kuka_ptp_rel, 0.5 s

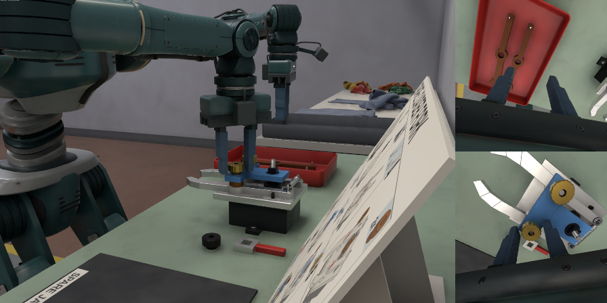R joints 89 21 -93 92 -91 87 114, 464 -46 103, 0 0 -100, 69 72 0, 36. L joints 96 52 -93 103 -86 91 -121, 460 242 152, 0 0 -100, 14 -99 0, 51. Torso joints 425. Base. Camera 727 -672 294, -40 89 -24, 91 40 -2

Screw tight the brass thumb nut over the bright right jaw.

R: PTP_REL {A1 -0.23, A2 -0.02, A3 0.31, A4 -0.07, A5 -0.13, A6 0.25, A7 -63.78}
